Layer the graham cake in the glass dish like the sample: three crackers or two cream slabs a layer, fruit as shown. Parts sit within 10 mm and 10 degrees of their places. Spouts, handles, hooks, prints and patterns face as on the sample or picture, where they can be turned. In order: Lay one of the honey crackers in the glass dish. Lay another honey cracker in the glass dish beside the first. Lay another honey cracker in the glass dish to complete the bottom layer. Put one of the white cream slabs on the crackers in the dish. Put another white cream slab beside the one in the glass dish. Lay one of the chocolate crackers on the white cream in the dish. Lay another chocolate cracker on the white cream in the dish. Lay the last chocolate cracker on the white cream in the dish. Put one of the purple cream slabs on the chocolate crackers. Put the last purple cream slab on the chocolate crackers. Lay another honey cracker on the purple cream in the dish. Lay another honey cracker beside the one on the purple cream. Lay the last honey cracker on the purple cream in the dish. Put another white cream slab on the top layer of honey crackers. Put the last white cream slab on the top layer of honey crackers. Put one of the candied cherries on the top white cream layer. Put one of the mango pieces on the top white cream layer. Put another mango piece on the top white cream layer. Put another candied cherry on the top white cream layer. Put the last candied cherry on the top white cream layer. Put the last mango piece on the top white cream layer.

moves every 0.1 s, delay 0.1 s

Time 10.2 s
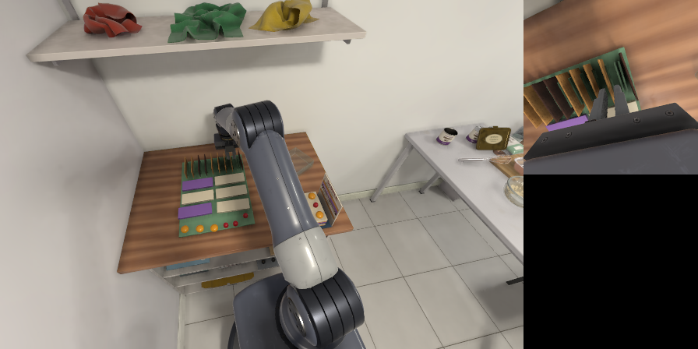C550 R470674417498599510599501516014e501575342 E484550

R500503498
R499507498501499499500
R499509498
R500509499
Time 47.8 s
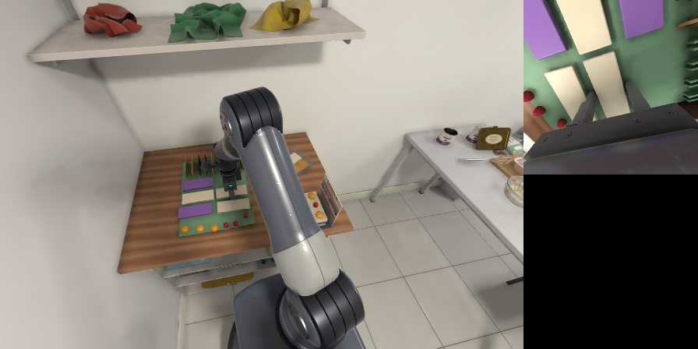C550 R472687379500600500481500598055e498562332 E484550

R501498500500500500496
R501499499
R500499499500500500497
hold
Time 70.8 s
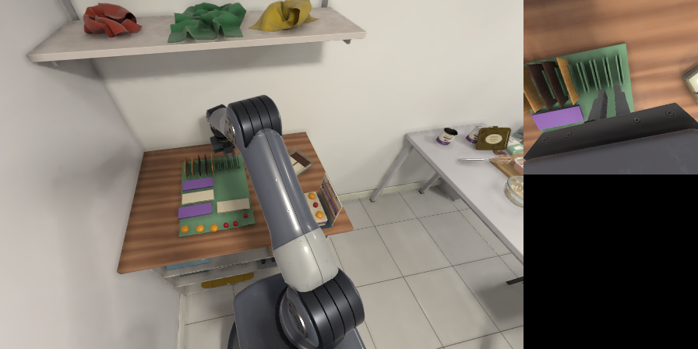C550 R466671412504599514596492527016e499569338 E484550

R443503496498506506500
R455506497499504504500
R468507498
R484504499500500501500
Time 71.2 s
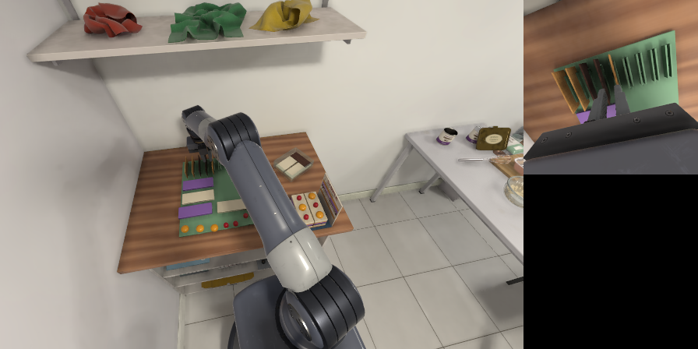C550 R444673411499599510598499519016e488580339 E484550

hold
hold
hold
R501499499
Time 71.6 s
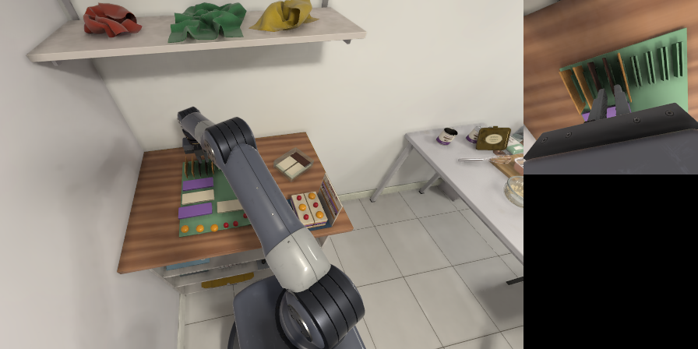C550 R441674411498599510598500519016e486583339 E484550

hold
R502501500
R503505500
R504508499500501500500
R502509499
R501509500
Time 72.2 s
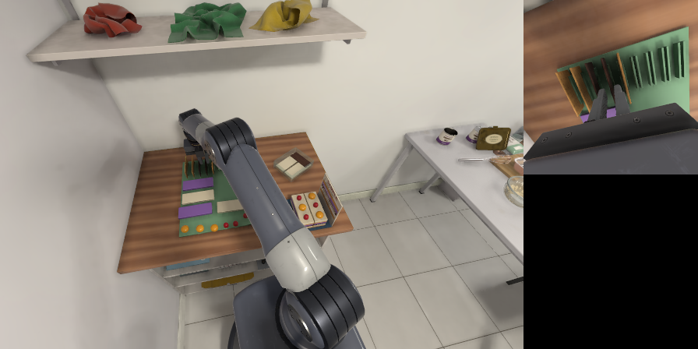C550 R442676411498599510598500519016e486584340 E484550

R501509500
R501507499
hold
hold
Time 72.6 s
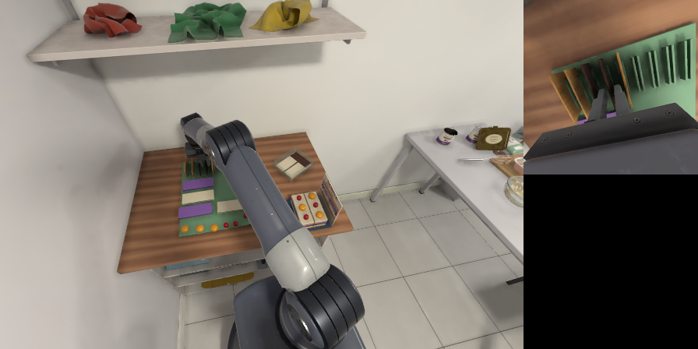C550 R442680411498599510598500518016e485586340 E484550

R501498500500500500490
hold
hold
R501499499
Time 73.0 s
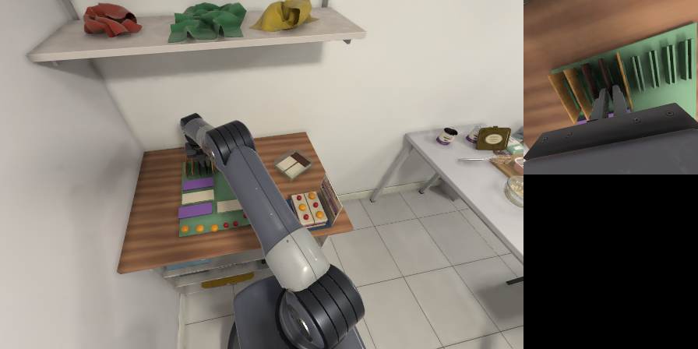C550 R442680411498599510598500518006e485586340 E484550

hold
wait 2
R501486499
R502473499
R502478499
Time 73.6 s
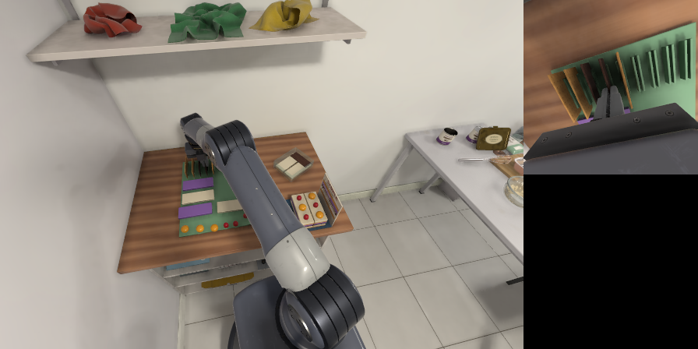C550 R442678411498599510598500518003e486585340 E484550

R502492500
hold
hold
R507486499501499499500
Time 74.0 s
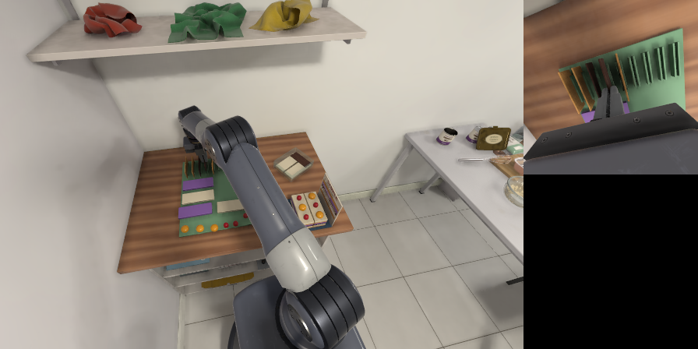C550 R442673411498599510598500518003e487582339 E484550

R516475498501497498500
R537479498503493495500
R556494498504490491500
R566500499504488490500
